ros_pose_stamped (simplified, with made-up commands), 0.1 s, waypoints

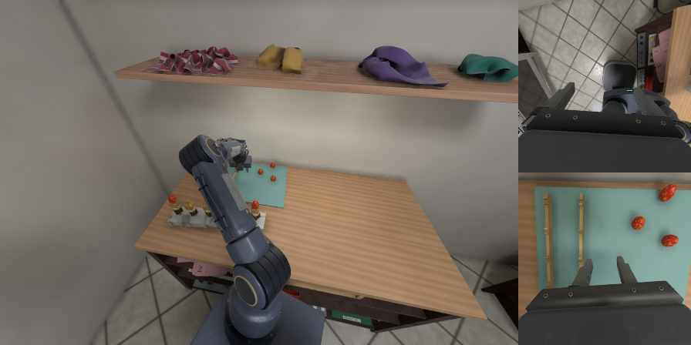R 404 -680 917, 13 -32 -94, -93 -38 0, 45. L 370 245 1285, 0 0 -100, 0 -100 0, 110. Base. Head -64 43. Camera 9 -76 1576, 32 -65 -69, -90 -44 0
right_pose: {position: {x: 0.4040, y: -0.6795, z: 0.9169}, orientation: {x: 0.818, y: -0.548, z: 0.143, w: 0.098}}
right_gripper: {position: 0.0447}
left_pose: {position: {x: 0.3703, y: 0.2455, z: 1.2848}, orientation: {x: 1.000, y: 0.000, z: -0.001, w: 0.000}}
left_gripper: {position: 0.1100}
base: {forward: 0.0000, left: 0.0000, turn_left: 0.000}
head: {pan: -1.119, tilt: 0.756}

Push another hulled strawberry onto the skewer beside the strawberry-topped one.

right_pose: {position: {x: 0.3736, y: -0.7456, z: 0.8941}, orientation: {x: 0.823, y: -0.541, z: 0.146, w: 0.096}}
left_pose: {position: {x: 0.3704, y: 0.2464, z: 1.2846}, orientation: {x: 1.000, y: 0.000, z: -0.001, w: 0.000}}
base: {forward: 0.0002, left: 0.0000, turn_left: 0.000}
head: {pan: -1.113, tilt: 0.756}
